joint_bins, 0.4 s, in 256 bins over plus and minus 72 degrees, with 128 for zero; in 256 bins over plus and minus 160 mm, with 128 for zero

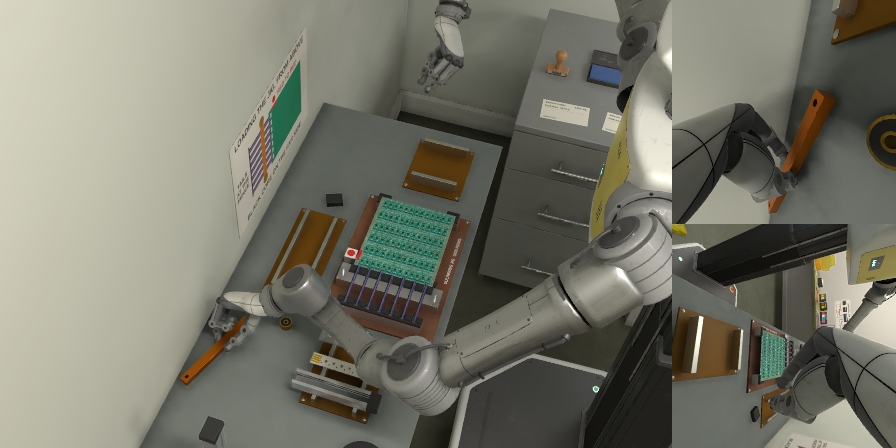R joints 31 87 -45 97 142 -68 -147, 513 -426 211, 48 43 -76, -67 74 0, 3, tips 16 37 135, 17 65 136, 7 47 80, -11 43 71. L joints 43 30 -71 64 -7 -52 48, 768 249 16, 29 57 -77, -92 39 -6, 4, tips 16 -36 134, 19 -64 135, 7 -48 74, -11 -44 65. Torso joints 821. Base. Camera 318 1043 1465, 17 -62 -77, -96 -28 1

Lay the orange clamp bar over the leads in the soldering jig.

128 128 128 128 128 128 128 8 128 128 128 128 128 128 128 128 128 128 128 128 130 132 127 137 132 122 126 0 126 127 128 128 128 128 128 128 124 128 127 125 128 128 128 128
